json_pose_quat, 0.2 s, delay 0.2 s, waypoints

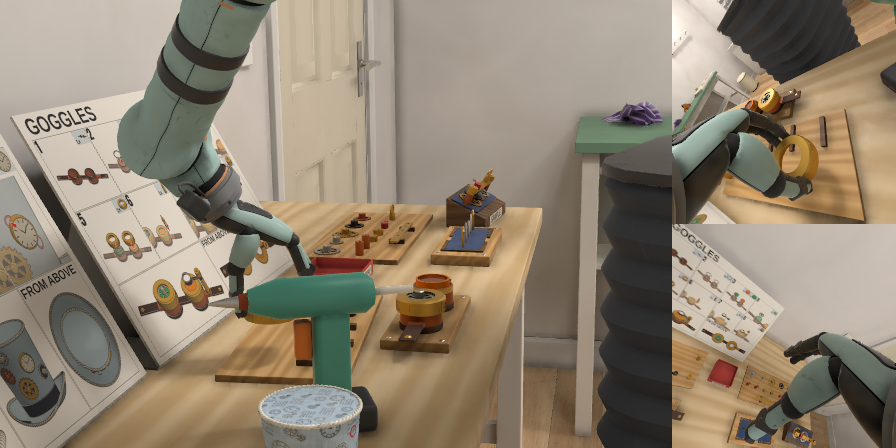R 405 2 406, 0 0 -100, 100 0 0, 81, tips 13 -10 103, 18 89 104, 3 90 105. L 422 328 70, 0 1 -100, 47 88 1, 48, tips 13 -9 105, 20 -70 106, 5 -69 105. Camera -214 1082 374, 57 -79 -22, -81 -58 -3
{"right": {"position": [0.405, 0.002, 0.406], "rotation": [0.000, -0.707, -0.707, 0.000], "gripper": 0.081, "thumb": [0.013, -0.010, 0.103], "index": [0.018, 0.089, 0.104], "middle": [0.003, 0.090, 0.105]}, "left": {"position": [0.422, 0.328, 0.070], "rotation": [0.001, 0.243, 0.970, 0.003], "gripper": 0.048, "thumb": [0.013, -0.009, 0.105], "index": [0.020, -0.070, 0.106], "middle": [0.005, -0.069, 0.105]}}

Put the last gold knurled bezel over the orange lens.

{"right": {"rotation": [0.000, -0.707, -0.707, 0.001]}, "left": {"position": [0.404, 0.262, 0.085], "rotation": [0.000, 0.106, 0.994, -0.001], "gripper": 0.034, "thumb": [0.014, -0.021, 0.104], "index": [0.019, -0.064, 0.105], "middle": [0.005, -0.062, 0.104]}}
